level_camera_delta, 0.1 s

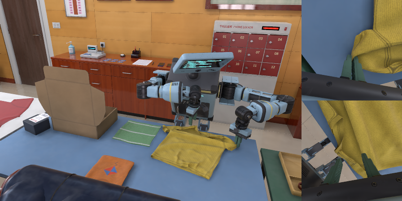R 271 665 1175, 5 98 18, -57 18 -81, 49. L 525 755 1053, 0 100 -1, -60 1 80, 4. Base. Camera 1536, 0 41 91, 100 -1 0

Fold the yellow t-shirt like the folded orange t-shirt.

R531511491501486497500 L500500500500500500496 B500500500
